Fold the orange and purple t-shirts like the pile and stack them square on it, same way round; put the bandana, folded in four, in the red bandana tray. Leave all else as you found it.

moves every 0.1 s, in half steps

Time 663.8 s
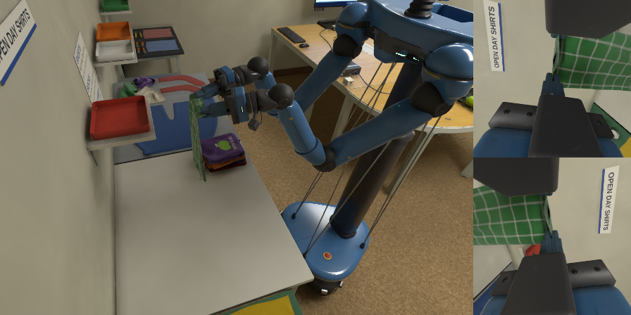C543 R470614443415520451482402490002e560666499 L476615422402521493521598502002e582666430

R500458500e501460498 L500458500e500460500
R500460500e501460498 L500460500e502462501
R500458500e501460498 L500458500e500460500
R503460499e502460501 L502460501e502462501
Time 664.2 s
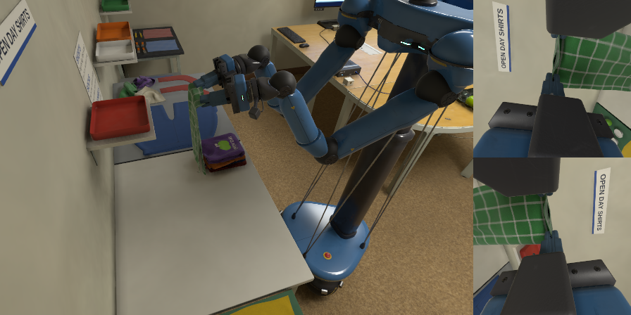C543 R470605443415520451482402490002e559657499 L476605422402521493521598502002e582657430

R503460499e502462501 L502460501e502462501
R502460501e502462501 L502460501e502462501
R500458500e500460500 L500458500e500460500
R500458500e500460500 L500458500e500460500
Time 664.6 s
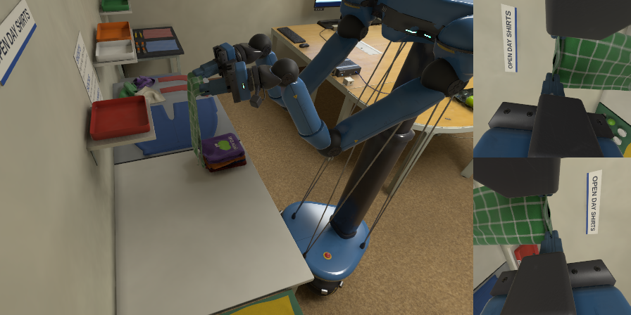C543 R470596443415520451482402490002e560649499 L476597422402521493521598502002e582648430

R500460500e502460501 L500460500e502462501
R500460500e502460501 L500460500e502462501
R502464501e502462501 L502462501e504464500
R502472501e507468504 L502470501e506468501
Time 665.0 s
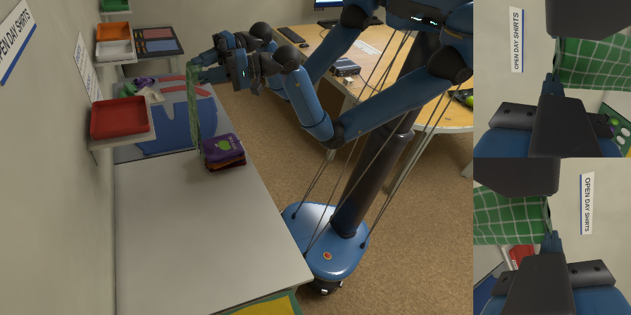C543 R470588443415520451482402490002e560640499 L476588422402521493521598502002e582639430

R502484501e505482503 L502484501e506482501
hold
hold
L498498499
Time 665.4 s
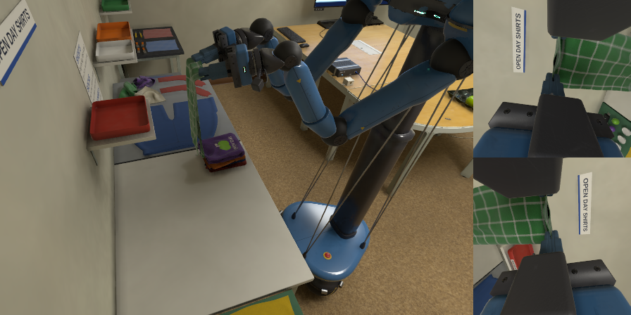C543 R471586443415520451482402490002e561638499 L477586422402521493521598502002e583637430

hold
hold
hold
hold
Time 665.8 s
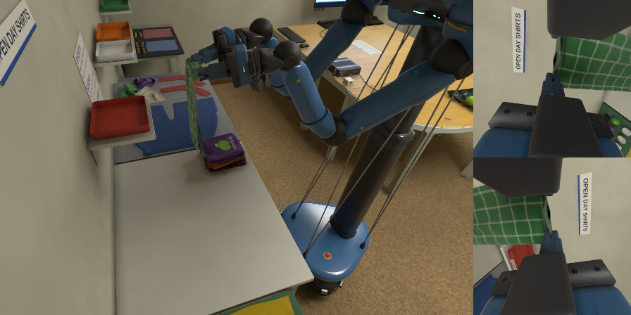C543 R470586443415520451482402490002e560637499 L476586422403521493521598502002e583637430

hold
hold
hold
hold
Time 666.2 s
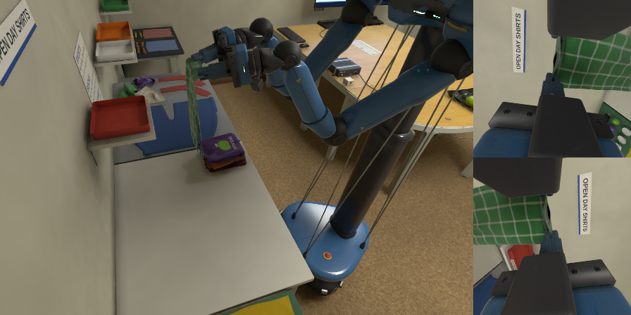C543 R470586443415520451482402490002e560637499 L476586422402521493521598502002e583637430

hold
hold
hold
B501497500
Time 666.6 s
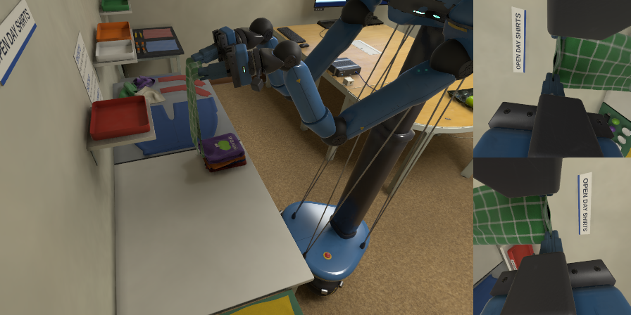C543 R470586443415520451482402490002e560637499 L476586422402521493521598502002e583637430

B505490500
L499500502 B510481500
L494502506500500500500 B515473500
R487504511498500499500 B519466499
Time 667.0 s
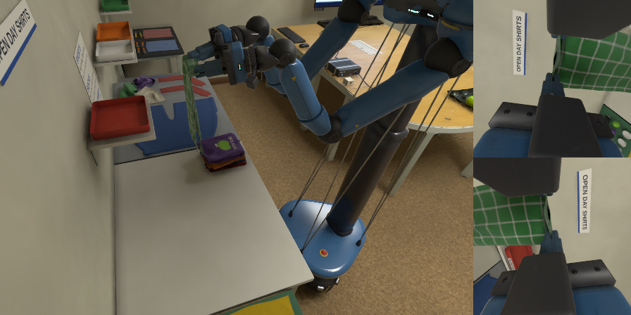C543 R466585447415520451483402490002e555637505 L472586426402521493520598502002e577637436

B522460499
B525455500
B527451500
B528449500
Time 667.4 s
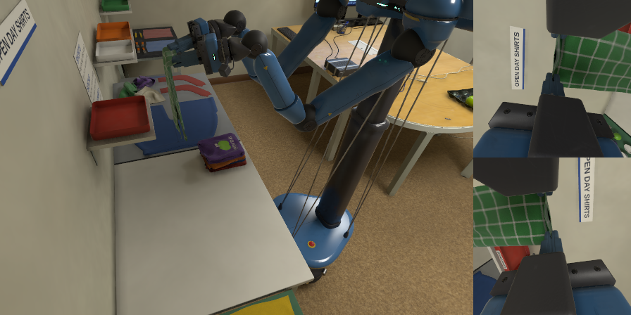C543 R448586464415520451482402490002e538637520 L454586443402521493521598502002e561637451

B528448500
B529447500
B529447499
B528450499
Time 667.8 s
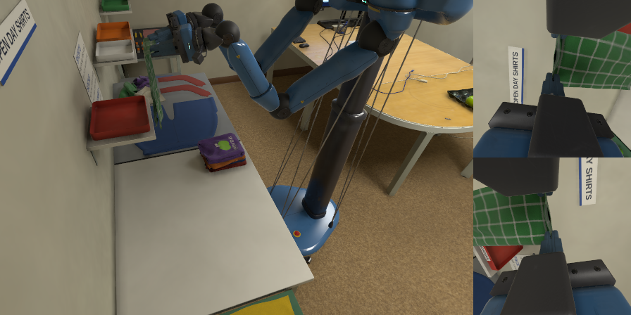C543 R428586482415520451482402491002e519637538 L435586461402521493521598502002e541637469

B526454499
B523459500
B519464500
B515471500
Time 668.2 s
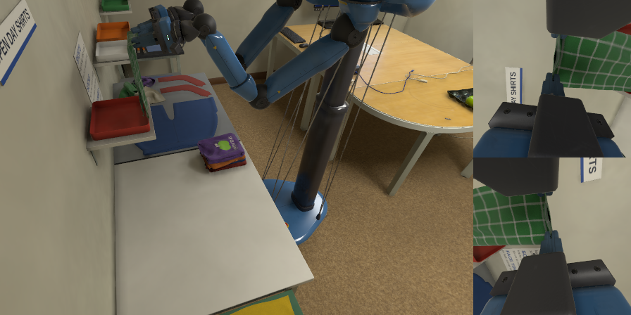C543 R411586498415520451482402491002e503637553 L418587477402521493521598502002e525637483

B512478500
B508486500
hold
hold
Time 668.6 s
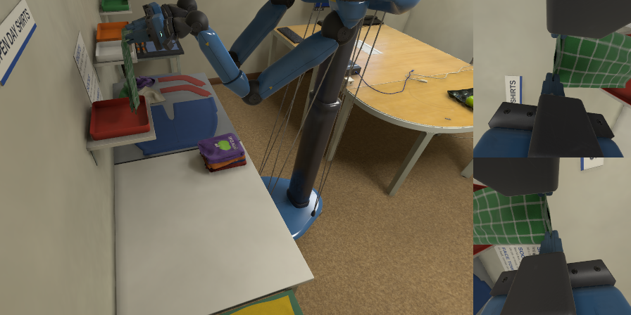C543 R406586503415520451482402491002e497637558 L412586482402521493521598502002e519637489

hold
hold
L502498501
hold
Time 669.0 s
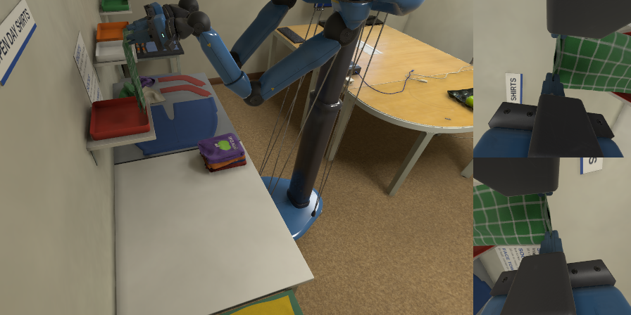C543 R408586501415520451482402490002e498637558 L414586480402521494521598502002e520637488

hold
hold
hold
hold
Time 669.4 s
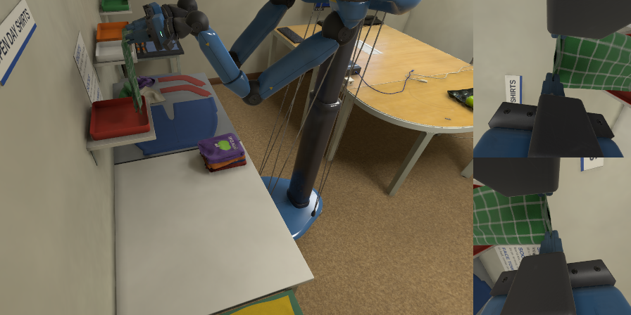C543 R406586502415520451482402491002e497637558 L413586482402521494521598502002e520637489

hold
hold
hold
hold
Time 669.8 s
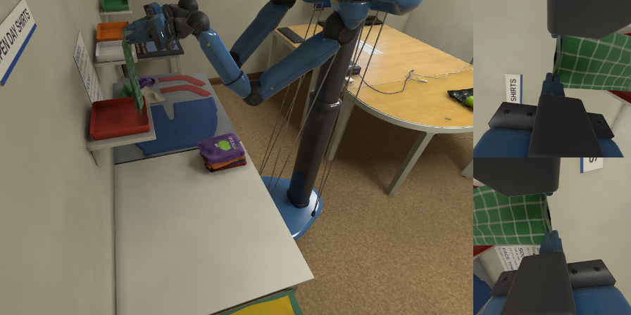C543 R407586502415520451482402490002e497637558 L413586481402521494521598502002e520637488

hold
hold
hold
hold
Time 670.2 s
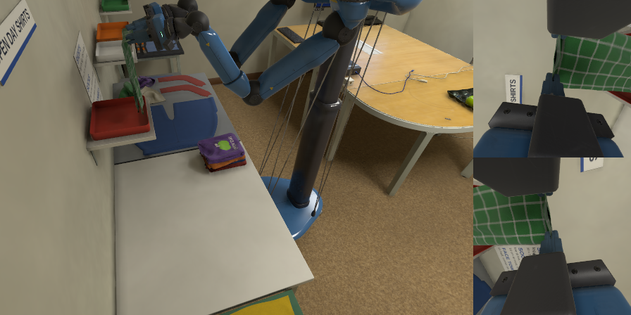C543 R407586502415520451482402491002e497637558 L413586481402521494521598502002e520637488

hold
hold
hold
hold
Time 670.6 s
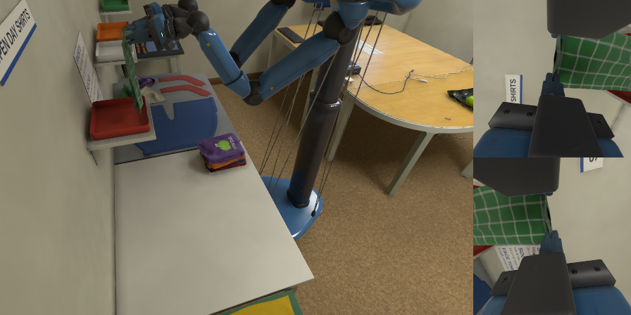C543 R407586502415520451482402491002e497637558 L413586481402521494521598502002e520637488

hold
hold
hold
R500506500 L502506501
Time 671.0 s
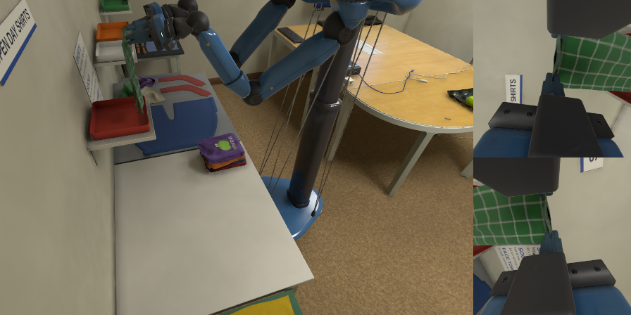C543 R407586502415520451482402491002e497637558 L413586481402521494521598502002e520637488

R500516500 L500516500
R500524500 L500522500
R498528499 L498526499
R497530498 L498530499
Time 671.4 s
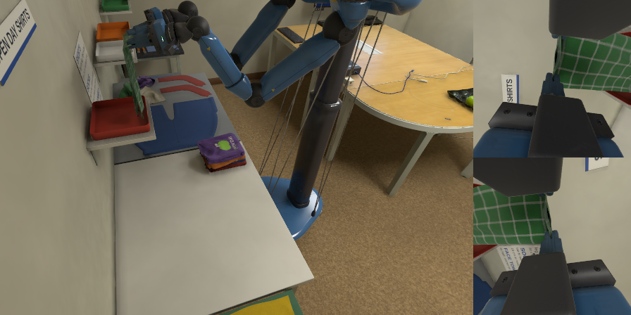C543 R407591502415520451482402490002e499640559 L413591481402521494521598502002e522639489

R495528497 L498530499499498502500
R495528497 L496526500
R492528498 L492526498500500500500
R488524498 L489524496
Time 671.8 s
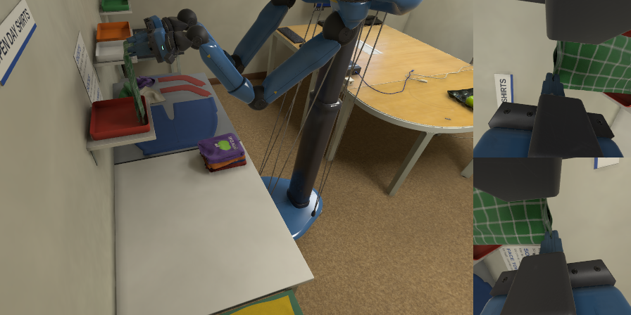C543 R405597501415520451482402491002e501643561 L412597481402520493520598502002e525642489

R484524496 L487524495
R482522492 L481522494
R479520493 L477520492
R473516491 L473516491
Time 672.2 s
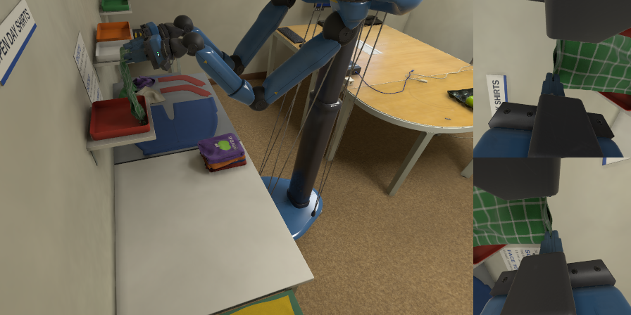C543 R401602500415520451482402491002e501643561 L407602479402520493520598502002e525642488

R471514491 L471514491501500498500
R472512489501500498500 L471512491
R472512489 L472512489
R471514491501500498500 L472514489501500498500
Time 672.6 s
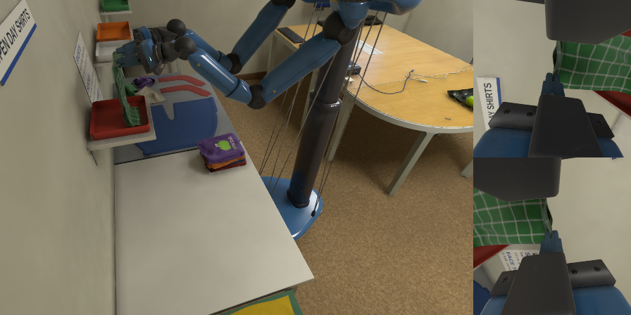C543 R394605497415521451481402490002e499640561 L401605477403521493521598502002e522640487

R471514491 L472514489
R471514491499500497500 L471514491501500498500
R473518491 L473518491
R473518491501500498500 L473516491501500498500
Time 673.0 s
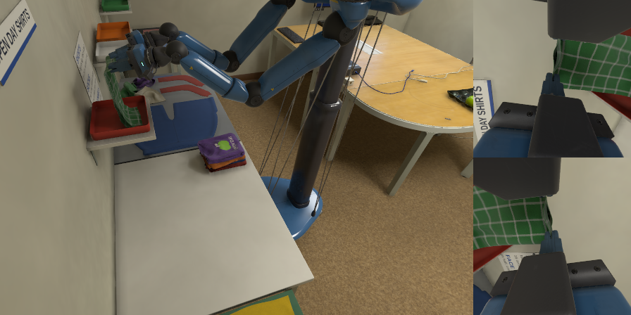C543 R388609495416522451480403490002e496637560 L394609475403523493522597503002e520637486

R473518491 L474518490
R474518490501500498500 L474518490499500497500
R474518490502500497500 L473520491500500496500
R475518491 L474520492
